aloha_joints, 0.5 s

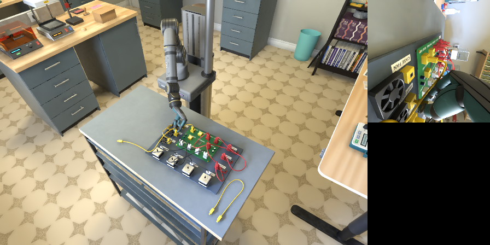R joints -30 23 7 118 -32 -21 -39, 470 329 903, 73 7 -68, -7 100 3, 1, tips 11 29 105, 13 48 106, 6 38 54. Torso joints 507. Base. Camera 1006 855 1758, -51 -45 -73, -62 78 -5
[-0.520, 0.408, 0.118, 2.051, -0.550, -0.365, -0.687, 0.01, 0.011, 0.029, 0.105, 0.013, 0.048, 0.106, 0.006, 0.038, 0.054, 0.507, 0.000, 0.000, 0.000]

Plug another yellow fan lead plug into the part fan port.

[0.057, 0.574, 0.765, 1.921, -1.244, -0.006, -0.120, 0.00, 0.013, 0.041, 0.102, 0.015, 0.037, 0.102, 0.006, 0.037, 0.053, 0.507, 0.000, 0.000, 0.000]
